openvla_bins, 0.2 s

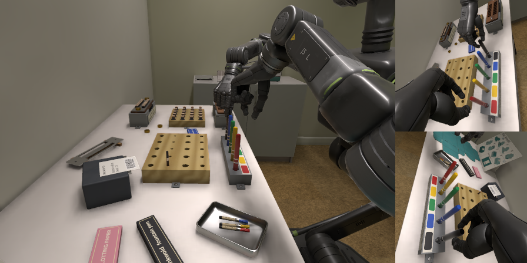R 116 -71 839, -1 92 39, -46 34 -82, 8, tips 15 30 124, 15 64 125, 7 43 71, -10 40 64, -22 40 57. L 138 -50 588, -1 92 38, 57 32 -75, 6, tips 15 -32 125, 15 -61 125, 7 -44 75, -9 -41 66, -21 -39 60. Base. Camera 402, 1 -92 -39

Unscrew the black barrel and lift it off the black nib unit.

128 128 128 127 179 149 24 128 128 128 128 128 128 127 128 129 128 128 128 128 128 128 128 128 128 128 128 128 15 128 128 128 128 128 128 128 128 128 128 128 128 128 128 128 128 128 128
